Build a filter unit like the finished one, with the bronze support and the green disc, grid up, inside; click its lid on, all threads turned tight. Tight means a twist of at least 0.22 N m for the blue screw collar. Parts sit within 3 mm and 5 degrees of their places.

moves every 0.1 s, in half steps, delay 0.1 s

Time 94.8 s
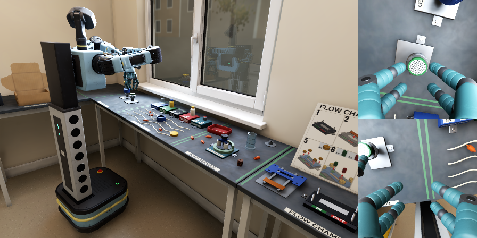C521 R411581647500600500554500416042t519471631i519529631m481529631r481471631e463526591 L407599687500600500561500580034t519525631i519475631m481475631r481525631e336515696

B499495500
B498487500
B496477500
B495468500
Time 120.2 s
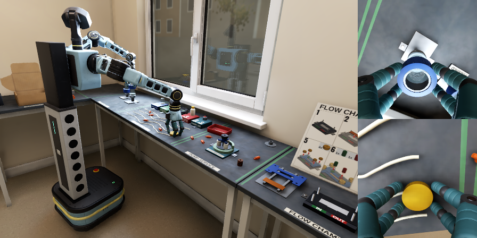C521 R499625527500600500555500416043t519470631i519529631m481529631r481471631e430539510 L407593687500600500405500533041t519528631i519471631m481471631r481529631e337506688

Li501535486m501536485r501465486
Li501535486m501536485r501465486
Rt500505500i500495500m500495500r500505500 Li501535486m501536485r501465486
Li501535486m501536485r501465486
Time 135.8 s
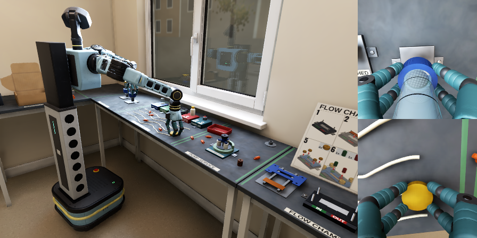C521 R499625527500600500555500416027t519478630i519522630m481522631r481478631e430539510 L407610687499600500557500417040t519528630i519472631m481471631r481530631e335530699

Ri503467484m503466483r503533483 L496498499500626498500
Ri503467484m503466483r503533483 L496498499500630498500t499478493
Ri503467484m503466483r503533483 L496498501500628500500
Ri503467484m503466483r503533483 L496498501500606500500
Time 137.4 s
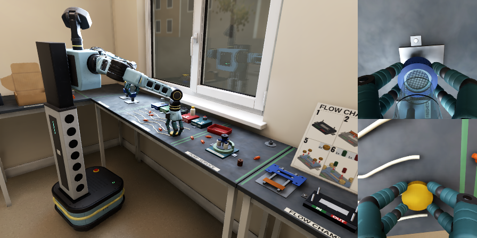C521 R499625527500600500555500416027t519478630i519522630m481522631r481478631e430539510 L407610687500600501421500439039t520528630i519472631m481472631r481529630e334534700

Ri503467484m503466483r503534483
R495492503i503467484m503466483r503534483 Lt499485496i500523492m500523492r500477493
R490478511i503467484m503466483r503534483 Lt500496499i500506499m500506499r500494499
R479462529i503467484m503466482r503534482 L496498499498498498500t500502500i500498500m500499500r500502500
R462454559i503467484m503466482r503534482 Lt500504500i500497500m500497500r500504500
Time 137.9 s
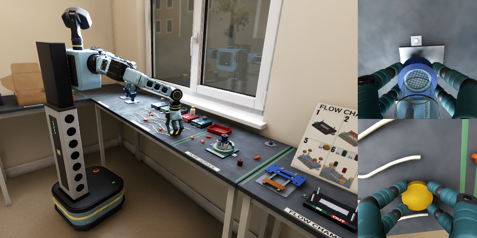C521 R499624527500600500555500416027t519478630i519522630m481522631r481478631e430539509 L407610687499600501421500438040t520528630i519471631m481471631r481529631e334534700

R448450587i503467484m503466483r503534483 L498498500t500505500i500496500m500496500r500505500
R437452605i503467484m503466483r503534483e483492491 Lt500503500
R431454615i503467484m503466483r503534483e489494494 L498492502i500498500r500502500
R428458618i503467484m503466482r503534482 L498474500i500498500m500498500
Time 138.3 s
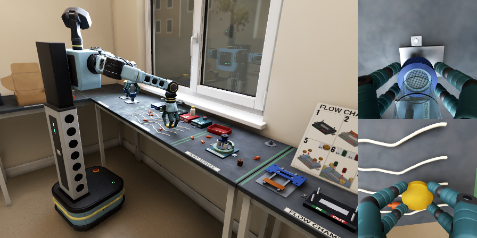C521 R492616540501600500555499416027t519478630i519522630m481522631r481478631e426536507 L407610687500600500422500438049t520533630i519468631m481467631r481534631e334534701

R426460618i503467484m503466482r503534482 L498450500t499501500i500498500
R426462618i503467484m503466483r503534483e520504511 L496418499t499502501
R426464620i503467484m503466483r503534483e530508517 L494394497
R428464620i503467484m503466483r503534483e541510525 L483384493
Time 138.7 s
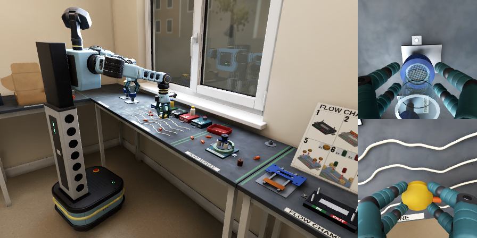C521 R480610560501600499555499416027t519478630i519522630m481522631r481478631e426536508 L407603687500600500422500438052t519534630i519466631m481466631r481534631e333531701

R428464620i503467484m503466482r503534482e551510535 L464392482e467446503
R426464620i503467484m503466482r503534482e562512544 L432420467e445452512
R426464622i503467484m503466483r503534483e570514556 L404448452
R426466622i503467484m503466483r503534483 L384474443
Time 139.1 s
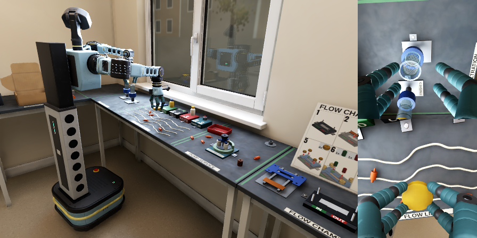C521 R468604580501600499555499416027t519478630i519522630m481522631r481478631e434537512 L402585684501600500422501438053t519535631i519465631m481465631r481534631e327522702

R426468620i503467484m503466483r503534483 L378486438
R428468620i503467484m503466482r503534482 L378494438
R428468620i503467484m503466482r503534482 L384498441
R428468620i503467484m503466482r503534482 L401500450
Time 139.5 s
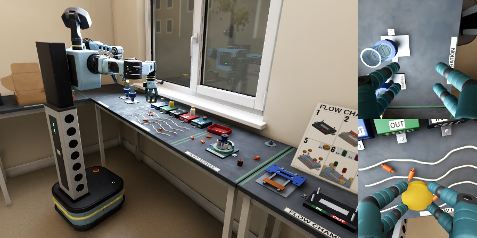C521 R457598601501600499555499416027t519478630i519522630m481522631r481478631e447540525 L383581675502600501422502438053t519535631i519465631m481465631r481534631e312519705

R426470620i503467484m503466483r503534483 L425502462e453494503
R426470620i503467484m503466483r503534483 L455502479
R426472620i503467484m503466482r503534482 L478502488
R428472620i503467484m503466482r503534482e527496648
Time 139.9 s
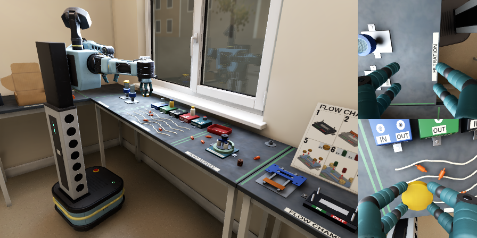C521 R445593621501600499555499416027t519478630i519522630m481522631r481478631e459541546 L370581668501600501422501438053t519535631i519465631m481465631r481534631e303518706

R428474620i503467484m503466482r503534482e513490650
R428474620i503467484m503466483r503534483
R426474620i503467484m503466483r503534483
R426476622i503467484m503466482r503534482
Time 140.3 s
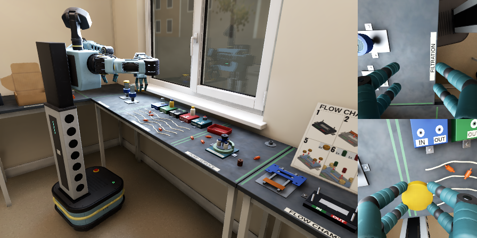C521 R433589642501600499555499416027t519478630i519522630m481522631r481478631e462540572 L369581667500600500422500438053t519535631i519465631m481465631r481534631e303518706

R426478622i503467484m503466482r503534482 L498498500
R428482622i503467484m503466482r503534482
R428486620i503467484m503466482r503534482
R428490620i503467484m503466482r503534482
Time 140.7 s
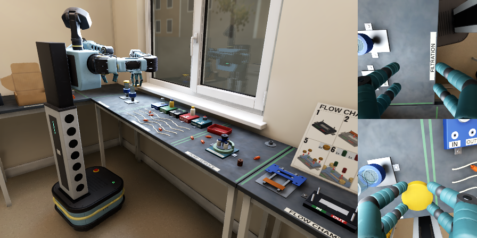C521 R421585663500600499555499416027t519478630i519522630m481522631r481478631e456539596 L369581668500600500422500438053t519535631i519465631m481465631r481534631e303518706

R433496613i503467484m503466482r503534482
R445508592i503467484m503466482r503534482
R461516567i503467484m503466482r503534482
R480516537i503467484m503466482r503534482
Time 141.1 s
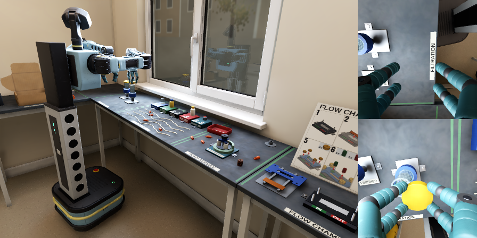C521 R409584682500600499555499416027t519478630i519522630m481522631r481478631e443538615 L368581668500600500422500438053t519535631i519465631m481465631r481534631e303518706

Ri503467484m503466482r503534482
Ri503467484m503466482r503534482
Ri503467484m503466482r503534482
Ri503467484m503466482r503534482
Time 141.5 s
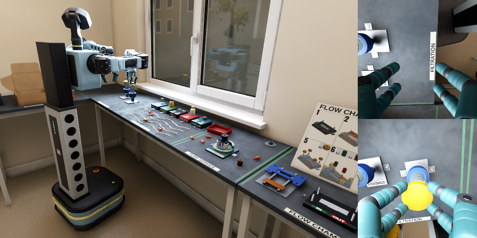C521 R406587687501600500555499416027t519478630i519522630m481522631r481478631e440538618 L368581668501600500422500438053t519535631i519465631m481465631r481534631e303518706

Ri503467484m503466482r503534482
Ri503467484m503466482r503534482
Ri503467484m503466482r503534482
R503500496i503467484m503466482r503534482 L501500496
Ri503467484m503466482r503534482
Ri503467484m503466482r503534482
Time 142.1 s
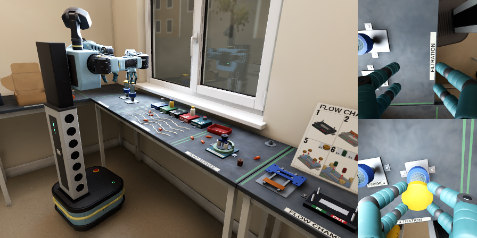C521 R407587687501600500555500416027t519478630i519522630m481522631r481478631e440538618 L369581668501600500422500438053t519535631i519465631m481465631r481534631e303518706

R501498496i503467484m503466482r503534482 L501498496
Ri504467484m503466482r503534482
Ri504467484m503466482r503534482
Ri504467484m503466482r503534482
R500502498i504467484m503466482r503534482 L500500498
R498506498i504467484m503466482r503534482
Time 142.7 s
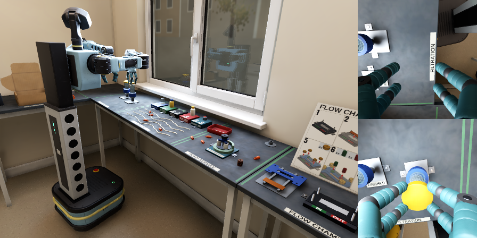C521 R407587687501600500555500416027t519478630i519522630m481522631r481478631e440538618 L369581667501600500422500438053t519535631i519465631m481465631r481534631e303518706

R498510498i504467484m503466482r504534482
R498512498i504467484m504466482r504534482
R500512498i504467484m504466482r504534482
R501514496i504467484m504466482r504534482
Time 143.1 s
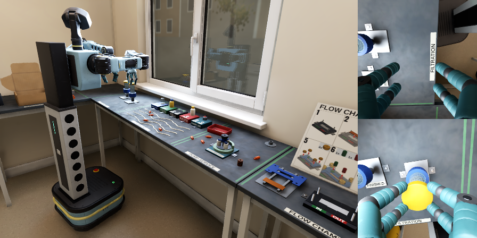C521 R407588687501600500555500416027t519478630i519522630m481522631r481478631e440539618 L369581667501600500422500438053t519535631i519465631m481465631r481534631e303518706

R501512496i504467484m504466482r504534482
R498512498i504467484m504466482r504534482
R498512498i504468484m504466482r504534482
R498512498i504467484m504466482r504534482
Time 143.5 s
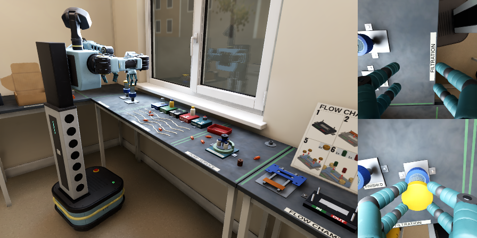C521 R407591687501600500555500416027t519478630i519522630m481522631r481478631e440540618 L369581667501600500422500438053t519535631i519465631m481465631r481534631e303518706

R500516498i504467484m504466482r504533482
R500520498i504467484m504466483r504534483
R500524498i504467484m504466483r504534483
R500528498t499521491m500467484r500533484
